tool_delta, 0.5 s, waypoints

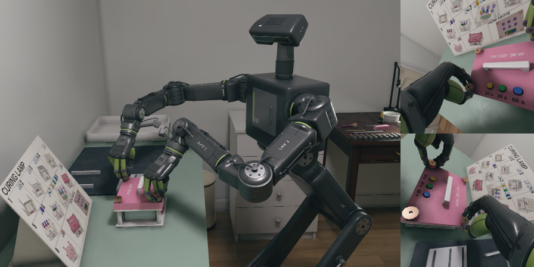R -270 555 1244, 0 100 0, -35 0 -94, 15, tips 14 31 124, 23 62 125, 5 61 124, -10 43 56, -22 42 51. L -144 556 1082, 0 100 -1, 77 1 63, 15, tips 15 -31 124, 24 -61 125, 5 -61 125, -10 -43 56, -22 -42 51. Base. Camera 661, -1 31 95, 100 2 0

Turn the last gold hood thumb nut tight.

R500501499500499507505t499497500i500503500m500503500r500500500l500500500 L500500500500500500505t500503500i500497500m500496500r500500500l501500500 B500500500
